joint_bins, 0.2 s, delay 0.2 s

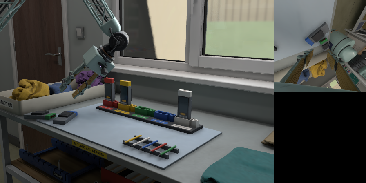R joints 43 36 112 10 77 57, 413 -273 139, -39 60 -69, -83 9 55, 67. Torso joints 19. Base. Camera -414 -1410 439, 74 64 -22, 65 -76 0

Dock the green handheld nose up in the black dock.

137 135 145 136 121 67 97 128 128 128 128
